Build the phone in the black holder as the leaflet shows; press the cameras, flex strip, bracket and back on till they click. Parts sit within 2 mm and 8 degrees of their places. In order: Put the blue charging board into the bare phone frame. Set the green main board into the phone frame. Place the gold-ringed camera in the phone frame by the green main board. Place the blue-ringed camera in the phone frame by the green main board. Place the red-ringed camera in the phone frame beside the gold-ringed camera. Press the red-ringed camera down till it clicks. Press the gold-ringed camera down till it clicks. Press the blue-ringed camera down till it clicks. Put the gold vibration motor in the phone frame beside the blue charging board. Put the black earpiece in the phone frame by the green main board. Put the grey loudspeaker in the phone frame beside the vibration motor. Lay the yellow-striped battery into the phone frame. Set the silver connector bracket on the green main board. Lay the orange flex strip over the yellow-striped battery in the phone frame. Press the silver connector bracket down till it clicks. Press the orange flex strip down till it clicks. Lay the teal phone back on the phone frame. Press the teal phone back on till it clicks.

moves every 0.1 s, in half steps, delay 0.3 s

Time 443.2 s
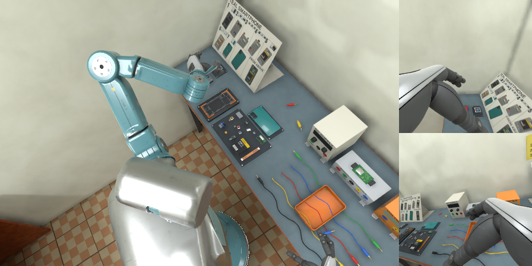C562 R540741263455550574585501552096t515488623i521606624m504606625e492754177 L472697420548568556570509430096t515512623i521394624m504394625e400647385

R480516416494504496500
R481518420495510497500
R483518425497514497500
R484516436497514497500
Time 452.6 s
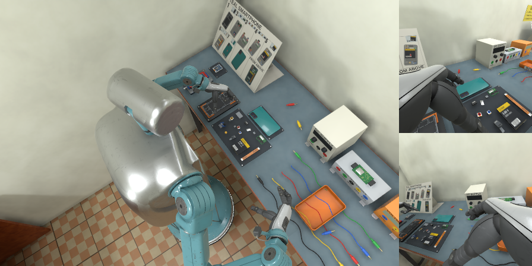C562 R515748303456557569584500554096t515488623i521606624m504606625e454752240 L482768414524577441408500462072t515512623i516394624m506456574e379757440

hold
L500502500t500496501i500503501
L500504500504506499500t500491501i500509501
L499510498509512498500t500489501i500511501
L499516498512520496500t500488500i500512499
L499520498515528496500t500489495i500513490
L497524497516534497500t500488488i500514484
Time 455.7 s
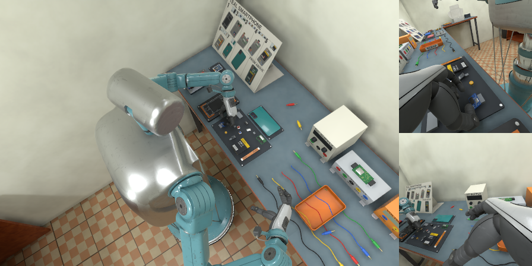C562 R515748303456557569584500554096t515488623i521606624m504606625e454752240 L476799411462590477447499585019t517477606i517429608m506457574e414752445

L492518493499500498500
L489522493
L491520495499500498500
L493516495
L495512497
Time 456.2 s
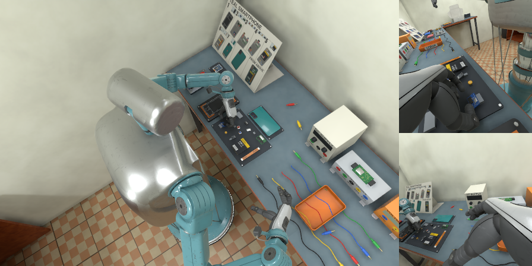C562 R515748303456557569584500554096t515488623i521606624m504606625e454752240 L475800411462590477447499585019t517477606i517429608m506457574e413753444

hold
L500504500
L500502500t500497500i500503500
Lt501495500i501505500
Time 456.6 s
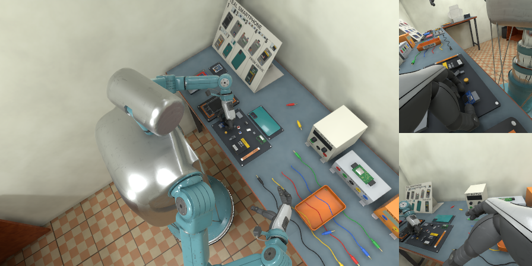C562 R515748303456557569584500554096t515488623i521606624m504606625e454752240 L474804410463590477447500585019t517477606i517429608m506457574e412754443

hold
Li501505500
Lt500503500i500501500
Lt500500499i500502499m500500499
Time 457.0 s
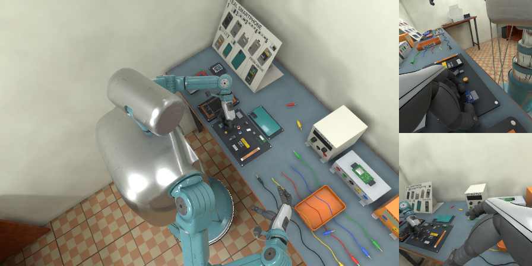C562 R515748303456557569584500554096t515488623i521606624m504606625e454752240 L474804410463590477447500585016t517475606i517432608m506457574e412754443

Lt500498498i500503498m500500497
Lt500497499i500504499m500500497
Lt500497499m500500497
Lm500500497
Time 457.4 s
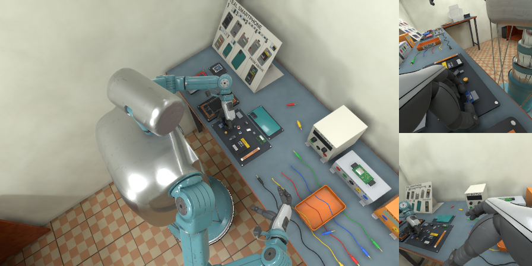C562 R515748303456557569584500554096t515488623i521606624m504606625e454752240 L474804410463590477447500585014t517475606i518434608m506457574e412754443

Lm500500497
Lm500500497
L500498500
L500490500m500500497
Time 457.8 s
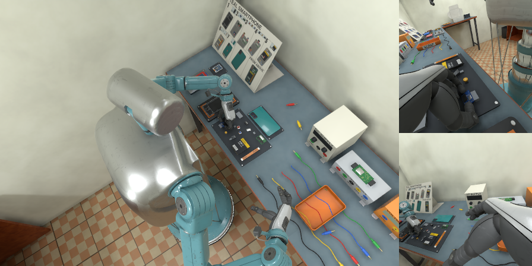C562 R515748303456557569584500554096t515488623i521606624m504606625e454752240 L474804410463590477447500585013t518474607i517434608m506456570e412754443

L500482500
L500476500
L500472500
L500468500
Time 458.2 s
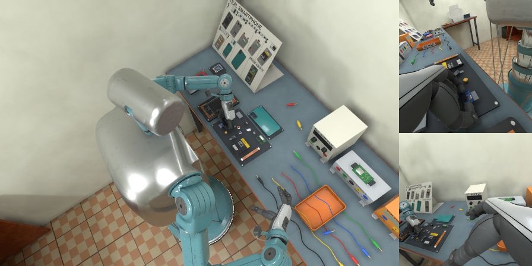C562 R515748303456557569584500554096t515488623i521606624m504606625e454752240 L474803410463590477447500585013t518473607i517434608m506456567e412754443

L495472504500500497500
L489482512505500493500
L478490523509500485500
L465494536514500479500
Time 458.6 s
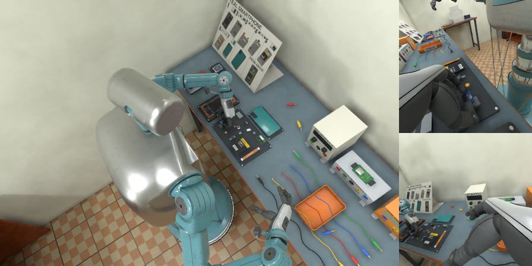C562 R515748303456557569584500554096t515488623i521606624m504606625e454752240 L474798410463590477447500585013t518473606i517434608m506456565e411753445

L457498545517500473500
L451504550519500469500
L452508549517500471500
L457514545516500472500
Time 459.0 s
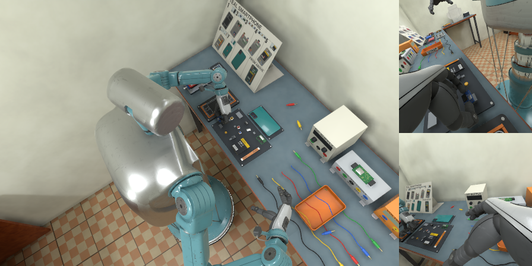C562 R515748303456557569584500554096t515488623i521606624m504606625e454752240 L470795414472594482447500585013t518473606i517434608m506456565e403751449

L468514536514500479500
L476512524510500484500
L486508514505500491500
hold
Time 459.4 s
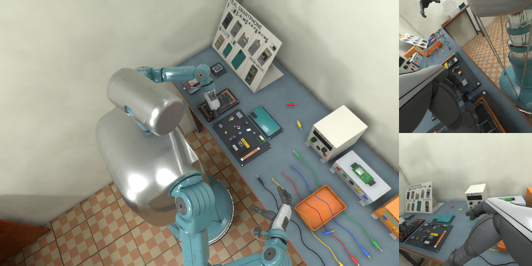C562 R515748303456557569584500554096t515488623i521606624m504606625e454752240 L461797425492600495447500585013t518473606i517434608m506456565e384746453

hold
hold
hold
L500506500
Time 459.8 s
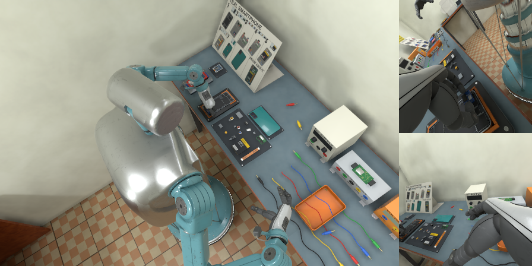C562 R515748303456557569584500554096t515488623i521606624m504606625e454752240 L458798428500600500447500585013t518473606i517434608m506456565e378743453

L500512500500502500500
L498514501
L498512501500502500500
L500510500
Lt499499499i501504498m500499499
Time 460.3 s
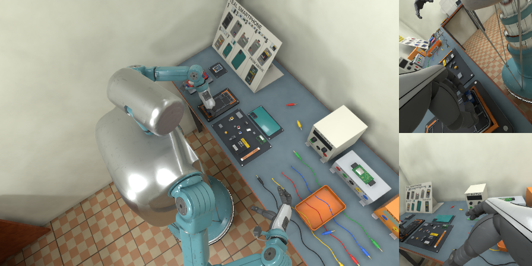C562 R515748303456557569584500554096t515488623i521606624m504606625e454752240 L458800428500600500447500585013t518473606i517434608m506456565e378743453

L501504502t499500500i500501500m500499500
Lt500501500i500499500m500501500
Lt500501500i500498500m500501501
Lt500502500i499497500
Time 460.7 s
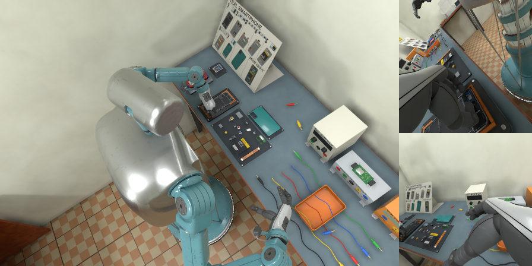C562 R515748303456557569584500554096t515488623i521606624m504606625e454752240 L458802428500600500448500586013t518473606i517434608m506456565e378744452

L500500500t500503500i499496500
Lt500502500
hold
Li500498501
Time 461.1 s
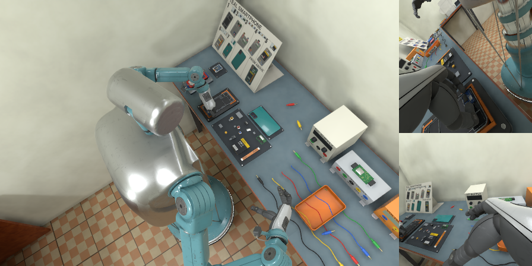C562 R515748303456557569584500554096t515488623i521606624m504606625e454752240 L458802429500600500448500586015t517475607i517433608m506457565e378744452

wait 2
L500494500
L500486500
L500480500m500500502
L502476499t499503500i499498499m500500505
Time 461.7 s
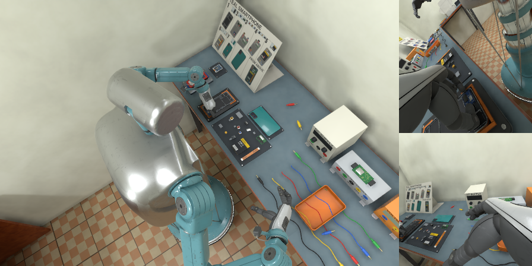C562 R515748303456557569584500554096t515488623i521606624m504606625e454752240 L458802429500600500448500585018t517477607i517430608m506457566e378744452

L512478490t498508501i499493499m500500506
L529484479500502500500i499493500m500500505
L554484462500504500500m500500504
L575482450
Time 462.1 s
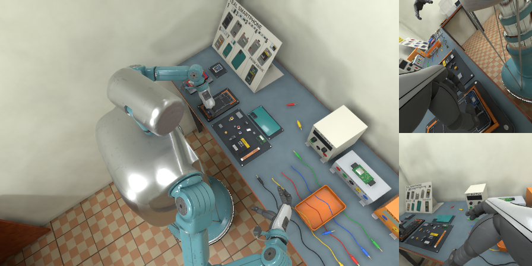C562 R515748303456557569584500554096t515488623i521606624m504606625e454752240 L458798429500600500448500585020t517477607i517428608m506457568e378743453

L588484440500504500500t500501500
L592486436500504500500
L594490435500504500500
L594496435500504500500
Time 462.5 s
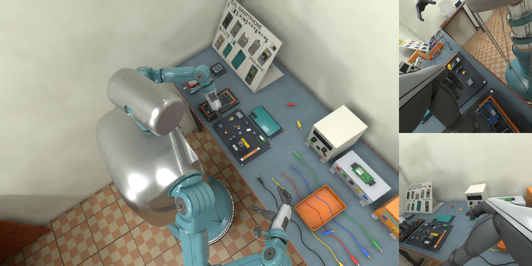C562 R515748303456557569584500554096t515488623i521606624m504606625e454752240 L468794422500600500450500586030t515485608i516422608m506457574e388748452

L592502436502504499500
L592506436502504499500
L592510436500504500500
L593514437499504498500
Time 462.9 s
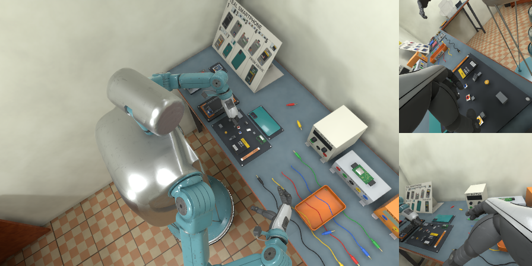C562 R515748303456557569584500554096t515488623i521606624m504606625e454752240 L487793408499600500452500588031t516485608i516421608m506457574e410753445

L584518442500504497500
L572518449500504497500
L552516463
L535512477
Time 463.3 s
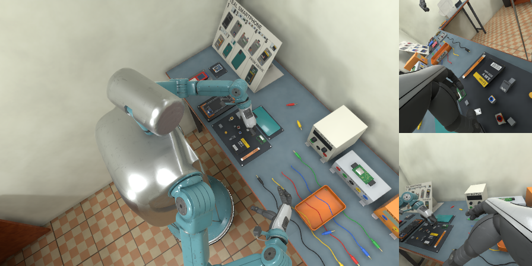C562 R515748303456557569584500554096t515488623i521606624m504606625e454752240 L507795395499600500455500589031t516485608i516421608m506457574e431753434

L517508489
hold
hold
L500500500500500500500
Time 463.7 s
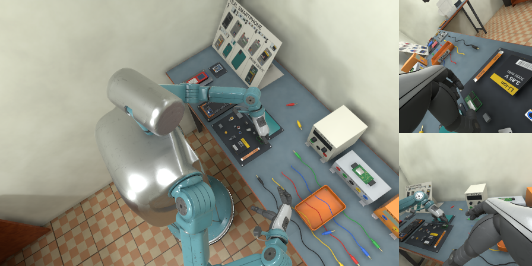C562 R515748303456557569584500554096t515488623i521606624m504606625e454752240 L518798387500600500457500590031t516485608i516421608m506457574e442750425

hold
hold
L500512500
L498524501
L498528501
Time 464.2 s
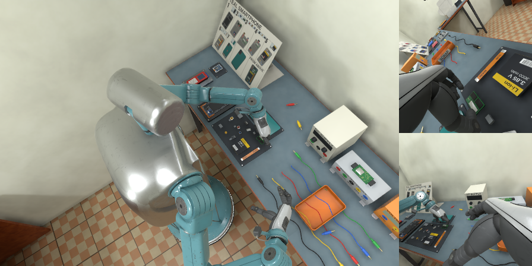C562 R515748303456557569584500554096t515488623i521606624m504606625e454752240 L519798387500600500457500590031t516485608i516421608m506457574e443750424

L500524500
L502518499
L500512500
L500508500
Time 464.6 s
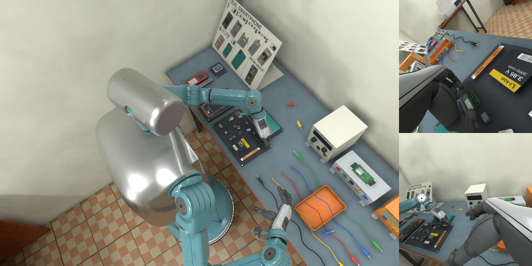C562 R515748303456557569584500554096t515488623i521606624m504606625e454752240 L519803387500600500457500590031t516485608i516421608m506457574e442750423

hold
L500502500
Lt500497499i500502499
Lt501495499i501504499
